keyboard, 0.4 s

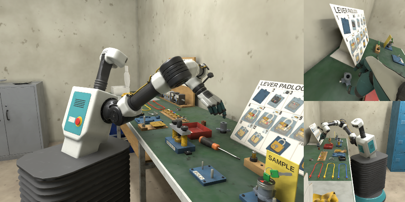R 329 271 1017, 39 91 17, 40 0 -92, 32, tips 15 15 124, 15 79 125, 6 44 74, -10 40 66, -21 39 59. Base. Camera 365, 0 19 98, 100 2 0

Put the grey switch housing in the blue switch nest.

> d14 f28 s4 x10 thumb 1 10 -1 index 1 -9 -1
